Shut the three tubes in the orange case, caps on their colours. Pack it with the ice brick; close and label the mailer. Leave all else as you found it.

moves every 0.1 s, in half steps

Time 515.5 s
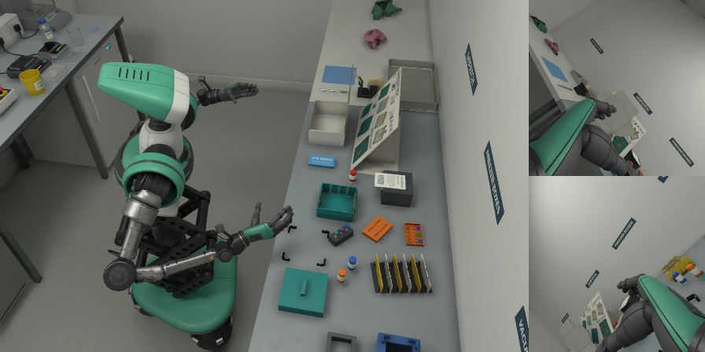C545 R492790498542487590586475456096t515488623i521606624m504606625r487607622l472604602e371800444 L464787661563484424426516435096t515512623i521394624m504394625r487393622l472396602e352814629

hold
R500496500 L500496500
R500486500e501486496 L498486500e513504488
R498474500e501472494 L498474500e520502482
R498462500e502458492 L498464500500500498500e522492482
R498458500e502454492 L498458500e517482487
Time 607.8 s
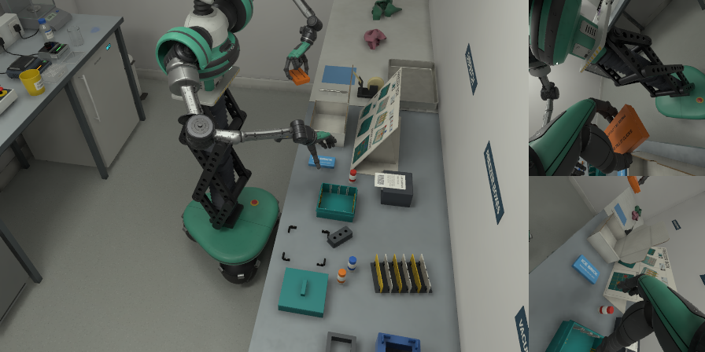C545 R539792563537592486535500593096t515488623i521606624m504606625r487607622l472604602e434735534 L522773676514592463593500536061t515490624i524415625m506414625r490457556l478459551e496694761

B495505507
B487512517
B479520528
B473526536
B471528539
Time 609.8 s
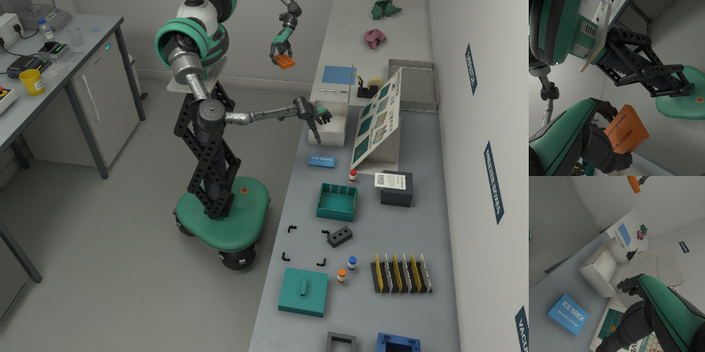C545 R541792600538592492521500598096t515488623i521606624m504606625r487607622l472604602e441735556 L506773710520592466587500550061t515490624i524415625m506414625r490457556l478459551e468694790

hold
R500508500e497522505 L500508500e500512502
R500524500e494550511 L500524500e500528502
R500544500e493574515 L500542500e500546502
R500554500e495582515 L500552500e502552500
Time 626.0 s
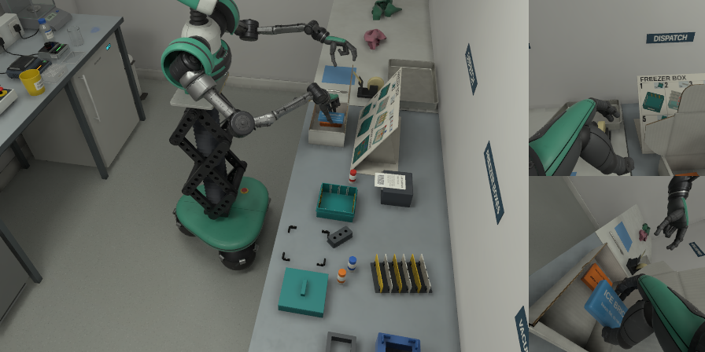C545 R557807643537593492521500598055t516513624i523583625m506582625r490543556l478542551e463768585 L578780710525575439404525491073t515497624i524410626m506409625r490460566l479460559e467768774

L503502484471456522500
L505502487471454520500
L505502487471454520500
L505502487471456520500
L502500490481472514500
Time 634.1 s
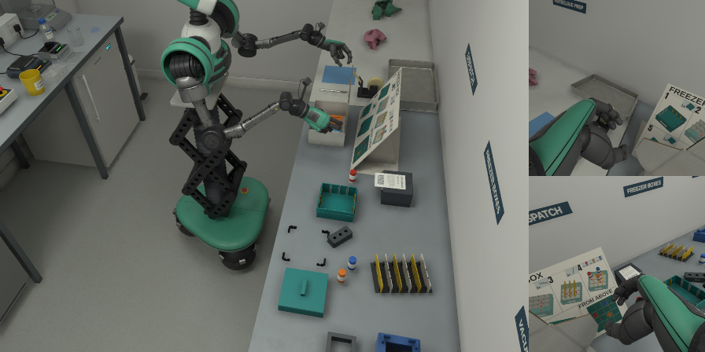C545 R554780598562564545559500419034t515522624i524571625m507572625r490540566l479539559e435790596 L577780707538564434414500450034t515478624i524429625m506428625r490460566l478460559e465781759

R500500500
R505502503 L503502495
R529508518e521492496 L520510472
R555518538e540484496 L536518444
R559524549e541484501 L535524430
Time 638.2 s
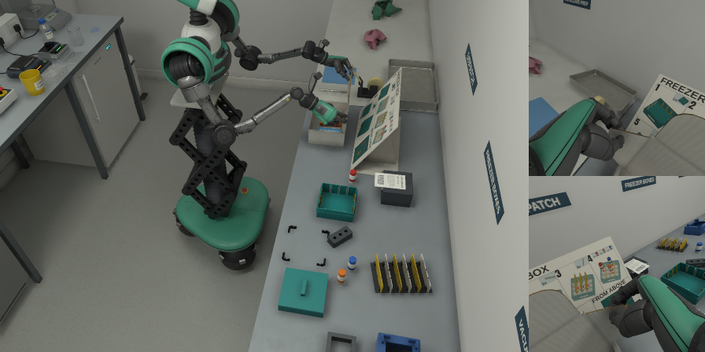C545 R565787615568564535546500411000t514539623i523550623m508557625r490540559l479540553e445787597 L581787687548564440422500438000t514461623i523449624m506442625r490459559l479459553e468788739

R487498514500526500500e515492499 L483500492500476500500
R486500516500524500500t505520492r499501498l500501499e516492499 L482500490500476500500
R486500517502520500500e516492501 L480498488500480500500i497510495r500498499
R487500522502514500500e514494503 L479498483500486502500e497504487
R488498526500508502500t506519492i498489495m497486492r500502499e512494503 L479498481500492502500e500498500
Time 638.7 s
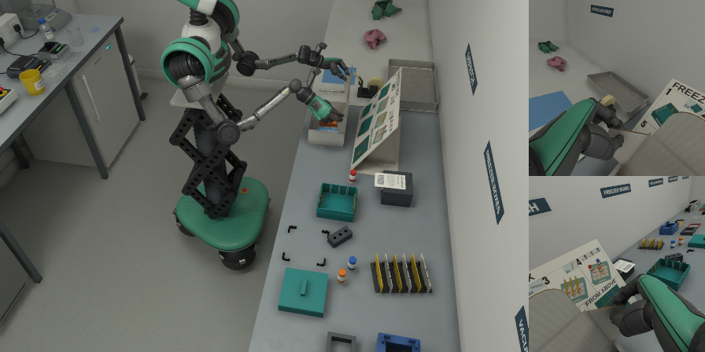C545 R562787618574564520526500403000t514540622i522551624m508556625r490542556l478541551e448786597 L576787686559564451436500423000t514458622i524449624m508442625r490458556l478458551e465790733

R490498529500504502500e510494502 L480498479500494500500t506482493i496512494m497513493e501498504
R491500523500502500500e508496502 L483500482e500500502
R495500513i499488494m500490495 L490500488e502500502
Lt505481492i497514494m500509496
hold
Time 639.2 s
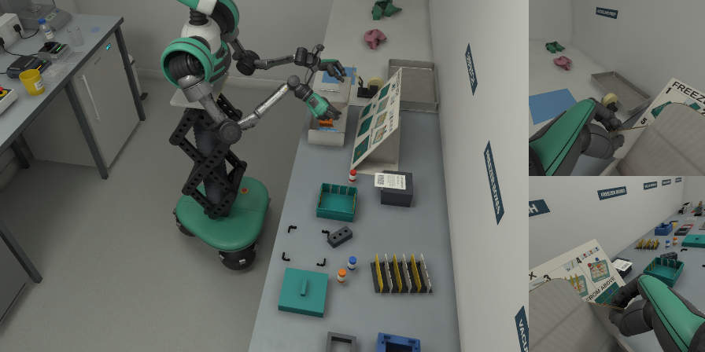C545 R560787621575564517523499403000t515540623i523551624m505553623r490543556l478541551e449785597 L573786684561564453439500421000t514459623i522448625m504445623r490457556l478458551e466790733

hold
R501500515t503517493i497491496m499493496e506496501 L493502486t506483493i501511495m501507496
R499500524t503514495i498492497m500494498e510494502 L489502477t505487495i501510496m501505497
R497500532t502511496i498493497m500496498e511496506 L486502470t505489496i501509496m500504498
R497502532t502509497m500498499 L486502468t502491496i499508496m499502499
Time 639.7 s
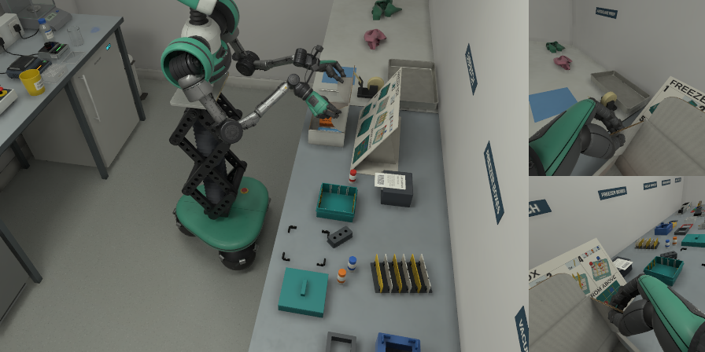C545 R560787624575564517523499403000t517539623i524553625m506552623r490543556l478541551e450784597 L572786681561564453439500421000t516460623i523446625m506446623r490457556l478458551e465790732

R499502533t500508497i498493497m500499500 L487502466t501492497m500501500e504500491
R496504530t499508497m500501501 L484502470t500493498i498509497m500499501e504498499
R482514525502498498500t498506498m500500501 L475512482t499494498i498509497m501500500e487504512
R467526522503498497500i498492497 L462526494497504497500t498495498e467510522
R457536517503496497500t497505498m500500499 L455536499495504495500t497495498
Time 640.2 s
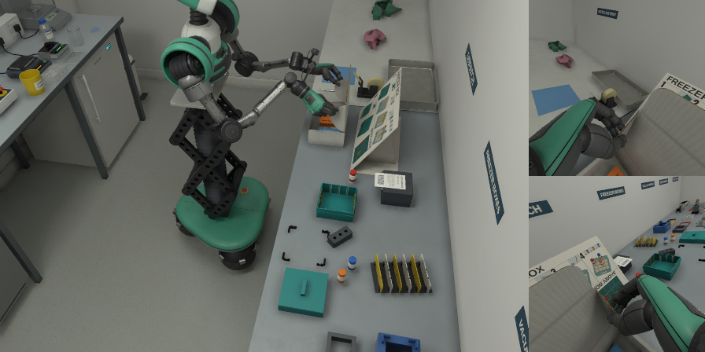C545 R556788629577562517522500402001t518538624i524556625m506552624r490543556l478541551e448786599 L566788678562563453440500420002t518462624i524443626m506447623r490457556l478458551e463791733

R458540516501496496500t497506498 L455542501497504495500
R460540514501496496500t497505498 L459542501497504497500
R461542512501498496500 L461544502497504497500m499499500
R463552510503498495500e456512485 L465556503495504497500t498494498
R467564509504496493500i499491497 L467568503495504495500
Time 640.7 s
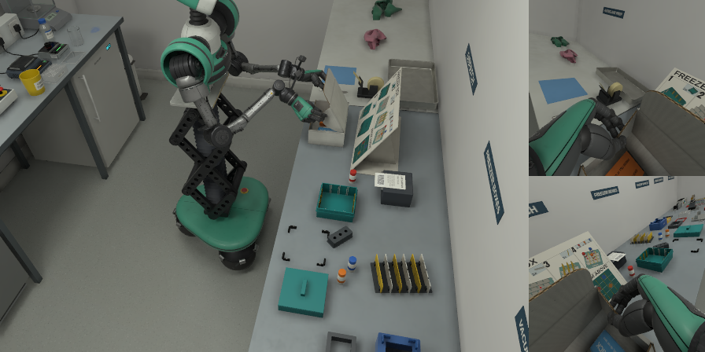C545 R545797631580558518522500402002t516537624i523556625m506552622r490543556l478541551e437790597 L556797680565558451440500420003t517463624i524443626m506447623r490457556l478458551e449794739

R470572508502496492500 L469576504495504495500e453500529
R472568508502498492500 L472572504495504495500e458498524
R482544506 L484548501e474498515
R492520507 L492522498498502500500e489498506
R499504504
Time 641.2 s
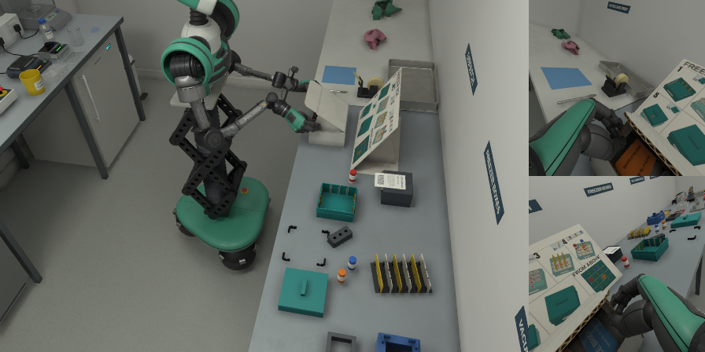C545 R540809632583553519522500402002t515536624i524555625m506552622r490543556l478541551e429792595 L551810682567553448439500421003t516463624i524444626m506446623r490457556l478458551e441794743

L497504495
hold
R501498504t500503499i499496498 L497500495t500497499i499505498
R501492504t501500500i500501500 L499494496t501500500i500501500
R501486504t500499500m500501500 L499486496t500501500i500499500m500499500
R499482504t500498500i500501500m500502500 L499484496t499502500i500499500m500498500
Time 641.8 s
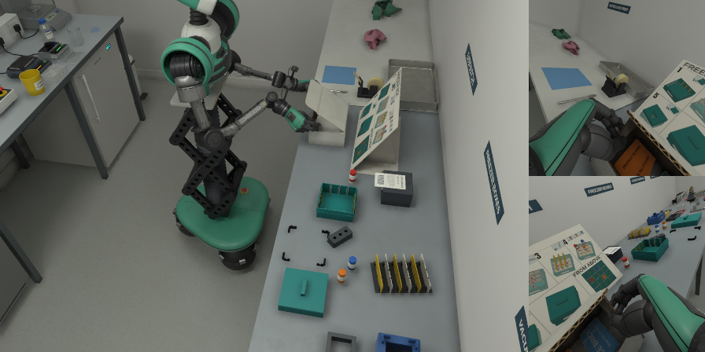C545 R540808632583553519522500403004t516536624i524557626m506552622r490543556l478541551e430791595 L551808682567553448439500421005t517463624i525442626m506446623r490457556l478458551e441794744

R498484502500498500500t499497500i500501500m500503500 L497484497500502500500t499503500i499499499m500497500
R494486501t500497500i500501499m500504500 L496486501t500503500i499499499m500496500
R490488500t500491500i500509499m500511501r500498504l500499502 L493488505t500509500i500491499m500490501r500500503l500501501
R490488500t500488500i500514498m500515502r500499503l501498505 L491488506t499512500i500486498m500486502r500501504l500502505
R477484491t500491501i499515499m500513503r500498507l500499504 L482484517i499486498r500502507l500501504
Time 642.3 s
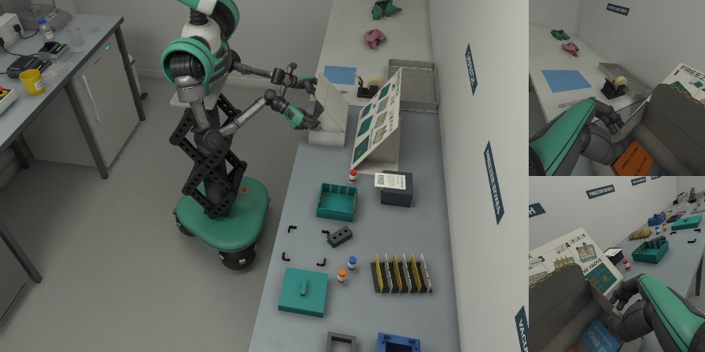C545 R538805632582553520523500403018t516529624i525564625m506560623r490542558l478541552e429791594 L550805682567553448438500421018t516470624i525435626m506438623r490457558l478459552e440793745

R458474479i499506500r500500504 L470474536i499494500m501493501l500501503
R441468469t500498500i499500501m500504501r500500504l500500502e458490456 L459468550i499500501r500499503l500500502e466480556
R435464468i500497501r500500502e455486452 L453464555i500503501r500500502
R448472475r500500502 L462470543m500499501r500500502l500500502
R474484486l500500502 L481484523r500501502
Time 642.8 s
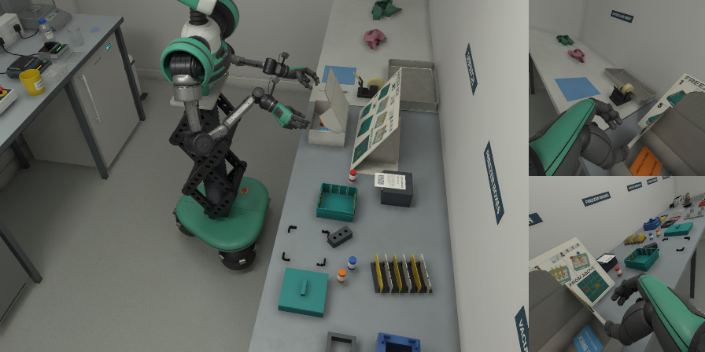C545 R525797626582553520523500403035t515522624i524572625m506572625r490541564l478540557e419789585 L540797693567553448438500421035t515478624i524427625m507428625r490459564l478460557e432789756

R495496497r500500502 Li500501500l501500502
Rr500499501
Rr500499501l501500501
R500500500 Ll500501501
hold
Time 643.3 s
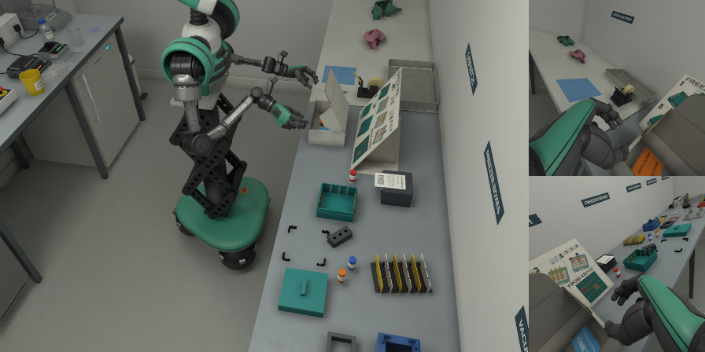C545 R525796625582553520523500403035t515522624i524572625m506572625r490540566l479540559e419789585 L540797694567553448438500421035t515478624i524428625m506428626r490459566l479460559e432788757

R498500500l500499501
hold
hold
hold
R512462519487488501500 L522500541504510501500t500496500i500504500m500506499
R525424536473476502500 L544500581508520502500e522448589
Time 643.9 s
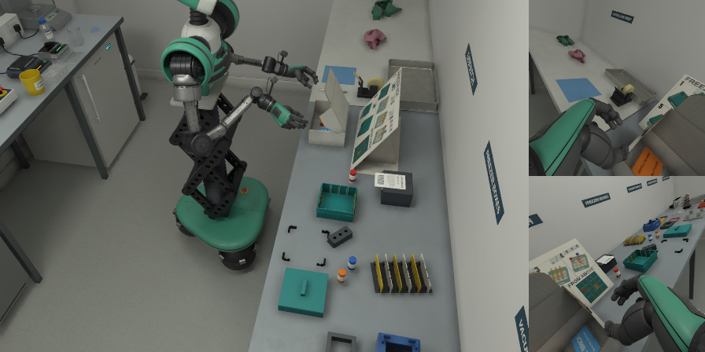C545 R525796625582553520524499403035t515522624i524572625m506572625r490540566l478539560e420789585 L540797694566553447438499422035t515478624i524428625m506428626r490459566l478461560e432787759

R535400548467470503500 L562498603510528502500i500504500m500505500e537420614
R534404550466470505500 L570498595512534503500t500497500i500504500m500504500e552406609
R532402550466468505500 L576494563514542503500t500497500i500504500m500504500e576396594
R533406548464468505500 L580492529518548504500i500504500m500505500e597392574
R535416548463468502500 L578492500518552504500t500497500i500505500m500504500
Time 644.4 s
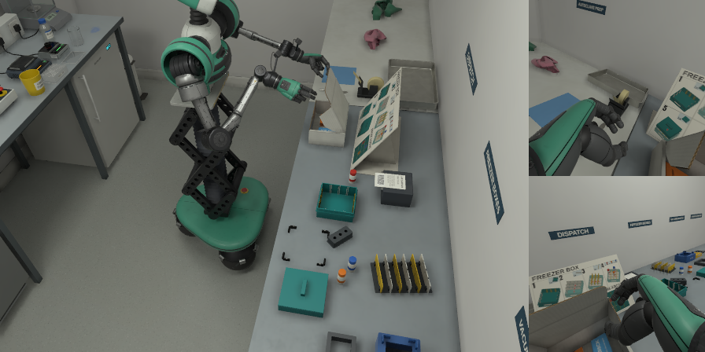C545 R532773638574562524548474416035t515522624i524572625m506572625r490540566l478539560e439785586 L556798714548560436418505443022t515473624i524435625m506437625r490459566l478461560e448764784

R536432551462466504500 L574494487520552504500t500497500i500505500m500504500e604418518
R536452551464466505500 L569496482518548504500t500496500i500505500m500505500e593446495
R535468548465468503500 L564496477518544504500i500505500m500505500e582472479
R533484548465468503500 L562500468518544504500t499496500i500505500m500505500e580492462
R534492550464466505500 L563500456518548504500t499496500i500505500m500505500
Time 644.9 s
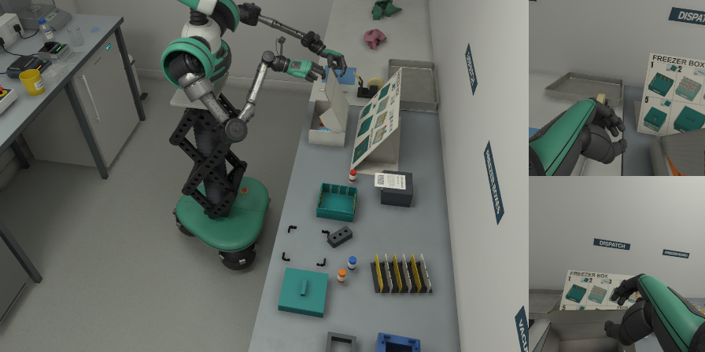C545 R542760651565573521571452449035t515522624i524572625m506572625r490540566l478539560e456777588 L574797709514573433401507487009t515468624i524443625m506444625r490459566l478461560e471752782

R538496553464466505500 L564502442518550504500t500496500i500505500m500505500
R539498555462464504500e548460504 L561508425518554504500t500496500i500505500
R531498546469470504500 L552516409518550504500t500496500
L540522398516542501500t500496500
R503500505 L523528392512532501500t500496500
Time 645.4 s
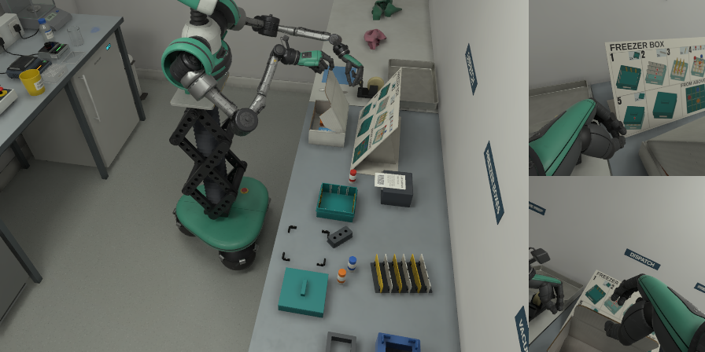C545 R550759662557581515582445482035t515522624i524572625m506572625r490540566l478539560e466769590 L587801691485582444405503530000t515461624i524450626m506449625r490459566l478461560e494757757

L511530390510524500500t500496500
L503536392508518500500t500497499i499502499m500502499
L500542396506514499500t502483493i497509496m499509495r500500498l501499498
L495554401504508501500t503478490i497511495m499511494r500500497
L490562404t502487495i498506497m499506497l501499497
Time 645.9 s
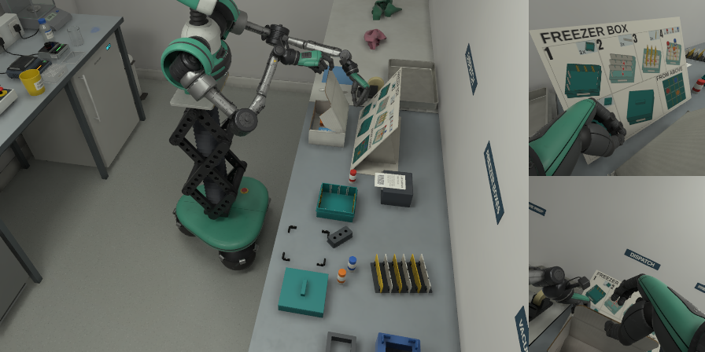C545 R550759662557580515582445482035t515522624i524572625m506572625r490540566l478539560e465769590 L588809666476584452411500545000t515458623i523451625m506451624r490459565l479461559e502756730

L489552426t500497499i500502499m499501499r500500497l501500497
L494526462t500499499i500501500m498500500r500500497
Li500501500r500500497l500500498
Lr500499498
L499500504
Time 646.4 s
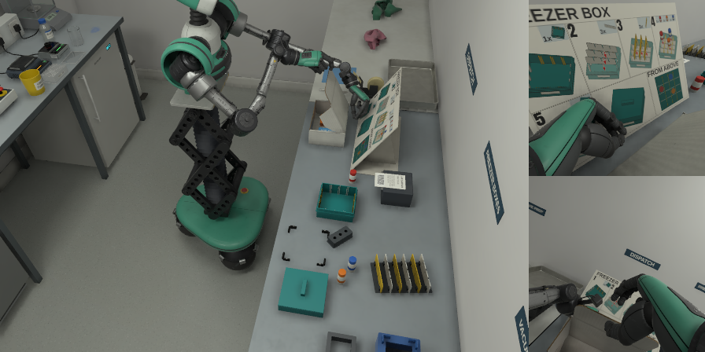C545 R550759662557580516582445482035t515522624i524572625m506572625r490540566l478539560e465769590 L586817654475585453411500546000t515459623i524450625m505450625r490459560l479460555e502757721

Lt500497500i499502499m501501500
Lr499500500
R500502498 L498500498r499500501
R507518497498500498500 L493504494
R515536497499500496500 L484508490
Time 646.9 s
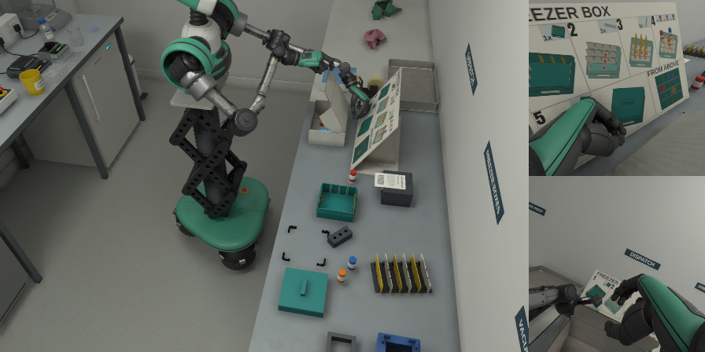C545 R550760662558580515581445482035t515522624i524572625m506572625r490540566l478539560e465769589 L586818654476585453411500545000t515459624i524450625m507450625r490459560l479460555e502757721

R519548498499498496500 L480512490e493512523
R519546498499498496500 L480510490e493510521
R511530498 L487508493
L493502496
hold
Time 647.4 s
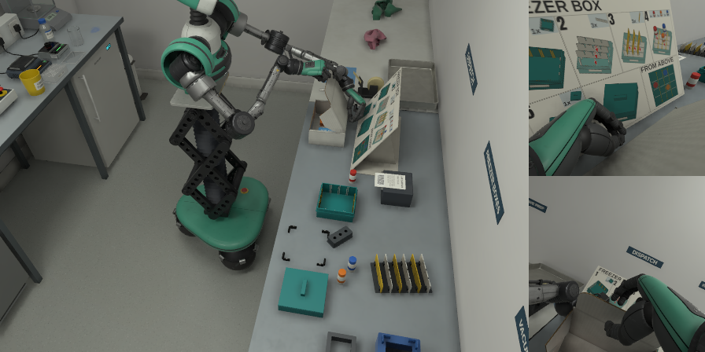C545 R554769661560579515580442483035t515522624i524572625m506572625r490540566l478539560e462772588 L582820652475585453411500545000t515459624i524450625m507450625r490459560l479460555e501760725

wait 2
Ri500498500m500499500
Rt500504500i500495500m500495500
Ri500495500
Rt500504500i500494500m500495500
Rt500503500i500494500m500495500 L500500500
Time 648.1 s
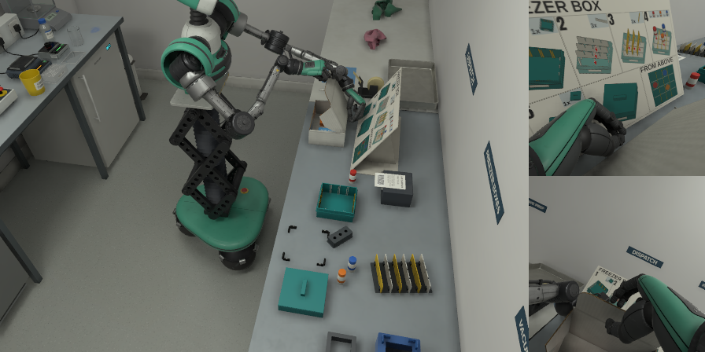C545 R554769661560579515580442483027t515525624i524567626m506567625r490540566l478539560e462772588 L582820652475585453411500546000t515459624i524450625m507450625r490459560l479460555e501760725

Rt500503500i500494500m500495500
Rt500503500i500494500m500495500
Rt500503500i500494500m500495500
Rt499504500i500494500m500495500
Rt499504500i500494500m500495500
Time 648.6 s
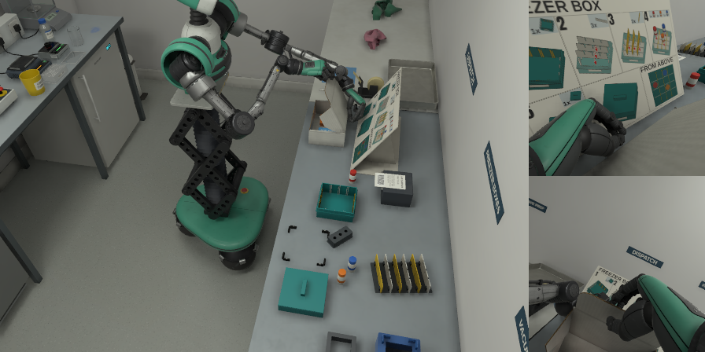C545 R554769661560579515580442483012t515530624i524556626m506559626r490540566l478539560e462772588 L582820652475585453411500546000t515459624i524450625m507450625r490459560l479460555e501760725

Rt500504501i500494500m500495500
R500500500t500504500i500498499m500495499
Rt500505500m500494500
Rt500506500
Rt500505500m501500500
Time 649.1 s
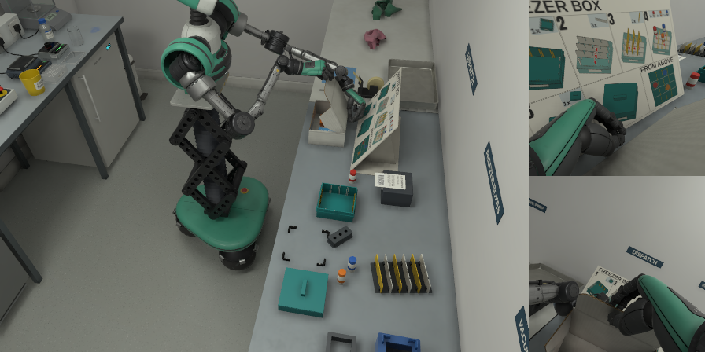C545 R554769661560579515580442483001t515537625i524554625m506552626r490540566l478539560e462772588 L582820652475585453411500545000t515459624i524450625m507450625r490459560l479460555e501760725

Rt500505500m500501499
Rt501512495i498495498m499492496r500500499l501500499
R498502500497500487500t503527487i496487494m498483491r500500497l501500497
R494504501495500468500t506539476i495479490m498477486
R490508500491500457500t506540475i496480489m498478485r500500497l501500497e470520487
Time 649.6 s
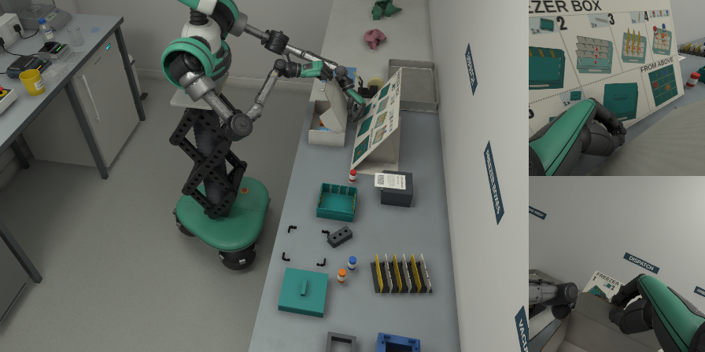C545 R553770662570570513572432485000t515541623i522553625m506552625r490540563l479539557e460773588 L582820652475585453411500545000t515459624i524450625m507450625r490459560l479460555e501760725

R488508499492500453500t506539476r500500497l501501497e470518489
R487512501492500453500i496479489m498477485e471518492
R483516503492500453500t506537477r500500497l500500498e472520498
R481520504489500455500t505537477r500500497l500500498e477518501
R479520504489502455500e483514504
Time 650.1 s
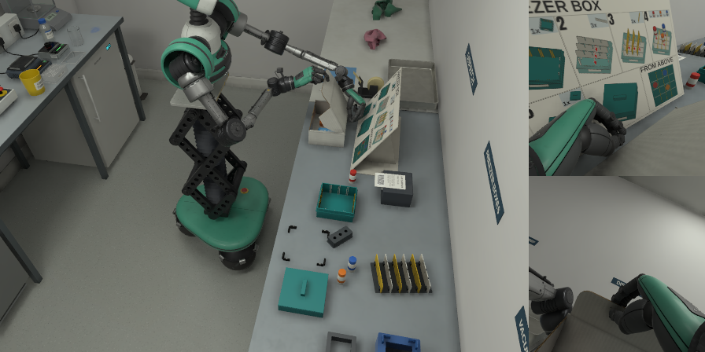C545 R550772662592539509540409492000t516542623i524555625m506552626r490540559l479539554e453778586 L582820652476585453411500545000t515459624i524450625m507450625r490459560l479460555e501760725

R481524504491502455500e492510509
R481526504491500457500t504536478i495476487r500501498l500501498
R481530504490500459500
R483530503492500459500
R483532503495500466500t504535479i495475487r499501499l500501499
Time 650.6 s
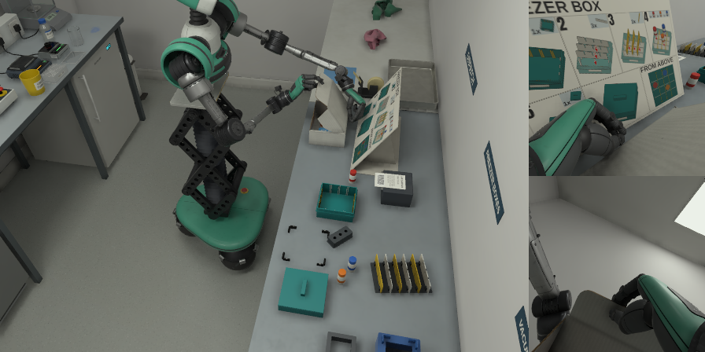C545 R545777663600505507505400499000t516543623i523556626m506552626r490541557l479541551e452780589 L582820652476585453411500545000t515458624i524450625m507450625r490459560l479460555e501760725

R485536503495500476500
R485540503497500485500
R487542501498502489500m498476484r500502499l500501500
R494546501
R500548498
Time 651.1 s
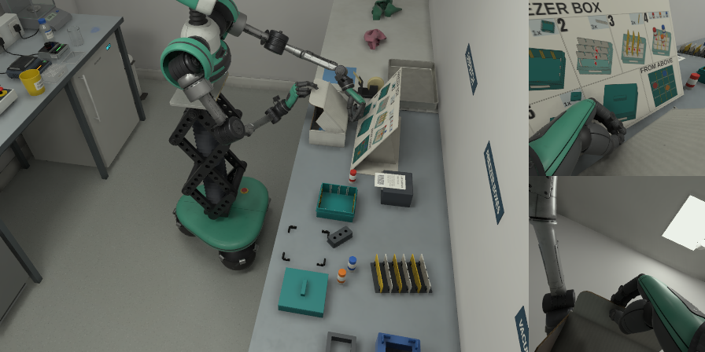C545 R539786665600494508494400501000t516543623i524554625m506553626r490543556l478542551e451782594 L582819652476585452411500545000t515457624i524449625m507449626r490459560l479460555e501760725

R507550497499502506500
R507548495t503535479i494478488
R507536495t504537478i495480489 Lt501500499m499502499
R507520495t505539477i495482491
R509510494
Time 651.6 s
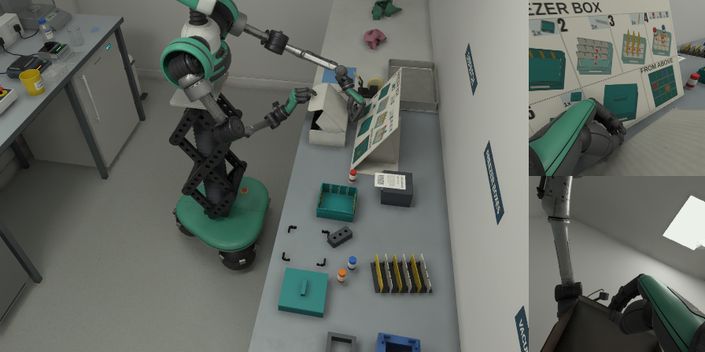C545 R539793665600494507494400501000t514540624i523551624m506553625r490543556l478542551e451784597 L582819652476585452411500545000t515457623i524449625m506449625r490459560l479460555e501760725

hold
hold
hold
R509516494503502513500t503528487i497489495m498484491
R507526495504502521500t500507498i499497499m500496498
R507534497505502526500t500499500i500501500m499500500
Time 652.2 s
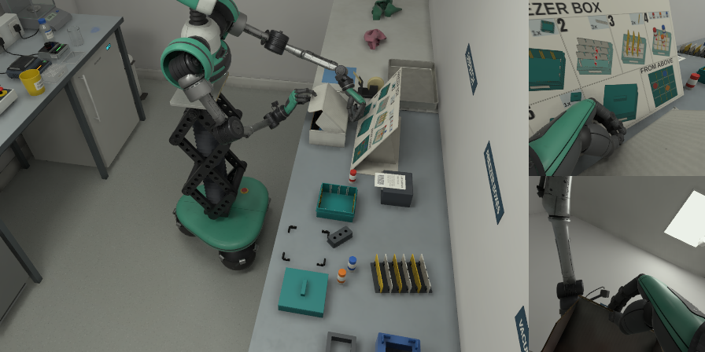C545 R539794665600497507497400500000t515539624i523551624m507554625r490543556l478542551e449784597 L582819652476585452411500545000t515457623i524449625m506449625r490459560l479460555e501759724

R507534497505502526500t500499500i500501500m499500500
R507534497505502526500t501500499i500501499m499498499
R505530497505502526500t501501499i500501499m499496498
R502530498506502528500t501498499i500507500m499500497r500499502l500499501
R502530498506502530500t502494498i500513501m499504496r500496503l501498505
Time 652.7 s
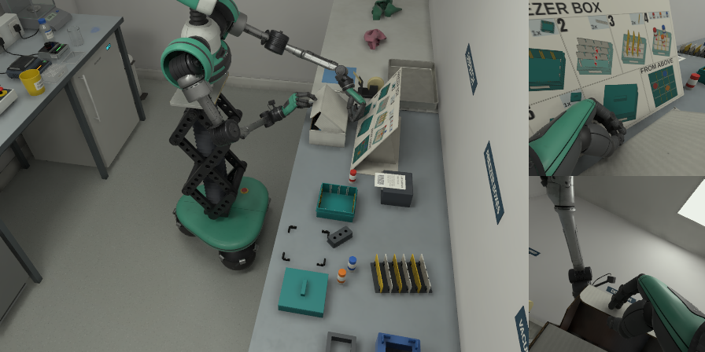C545 R538802665598518507518402496015t514530625i524555624m507565628r490543556l478542551e446786595 L582819652476585452411500545000t515457623i524449625m506449625r490459560l479460555e501760725

R502528498507500532500t502489498i500516501m499508496r500499505l500499503
R500528498507500532500t501489499i500512501m498508497r500499504l501498505
R503522497506502528500t500495501m498505499r500500506l501499504e492498488
R509516494505502526500
R514510493505502524500t500502501r500500504
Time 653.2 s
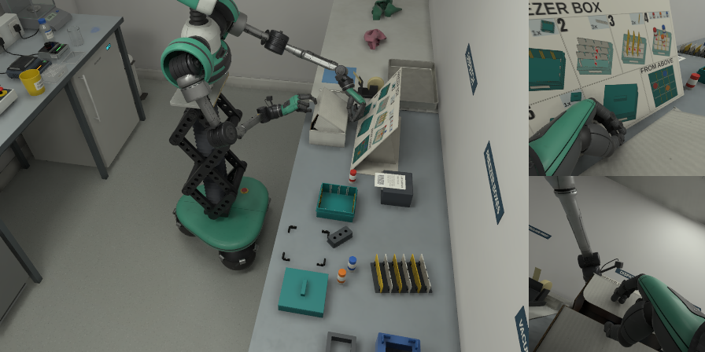C545 R537808666592538508538408492039t515520624i524571625m506576623r490540563l479539557e443787593 L582819652476585453411500545000t515457623i524449625m506450625r490459560l479460555e501759725

R514510493506500522500m500498501r500500502l500500502 Li500502499
R511510494504500521500m500497502
R511510496504500519500m501498502 L497500503
R509508498503502515500m501499502 L497482514
L495462525500502500500
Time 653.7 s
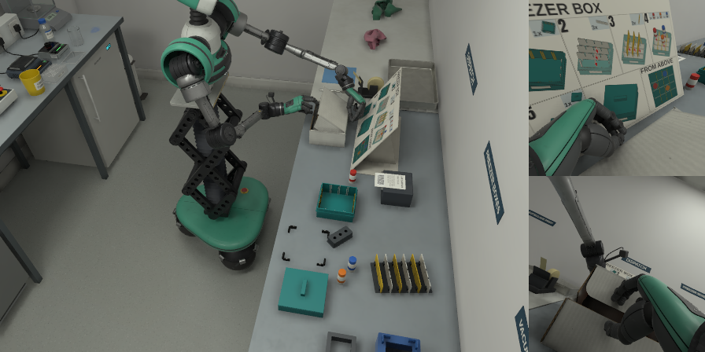C545 R539811665584553509554416488035t515522625i524571625m506572624r490540566l479539560e442787592 L582818652475585453411500545000t515457623i524449625m506450625r490459560l479460555e501760726

Rm500500502 L482456527
L467462522t501492497i498506498m500505497l500500501
Rm500501501 L456468513500500500500t502488495i497508497m500507496r500499498l500499499
L457470509t502483493i497511496m499510495r500499497l500499498
L458470507t501491497i498507498m499507497
